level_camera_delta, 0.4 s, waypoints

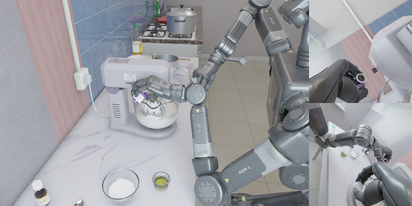R 190 467 840, -23 96 -14, -69 -26 -68, 18, tips 15 30 124, 24 62 125, 7 63 125, -10 43 56, -22 42 51. L -58 420 768, -72 62 32, 60 78 -16, 19, tips 16 -26 124, 21 -57 125, 5 -63 125, -12 -64 121, -28 -58 109. Camera 666, -1 52 85, 100 1 0

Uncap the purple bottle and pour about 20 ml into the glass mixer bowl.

R499517551498531489485t502522492i498488496m499488495r500500500l501500500 L500502502485499516486t501466487i499512495m500514493r501508497l500500500
